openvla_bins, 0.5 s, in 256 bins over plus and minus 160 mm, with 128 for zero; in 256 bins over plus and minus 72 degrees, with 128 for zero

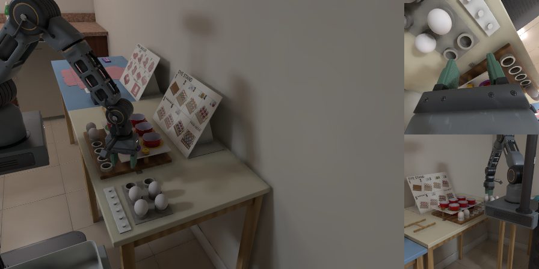R -267 93 993, -6 87 50, -99 -10 5, 55. Base. Camera 705, 6 -87 -49

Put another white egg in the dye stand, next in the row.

160 173 98 127 147 139 148 128 128 128
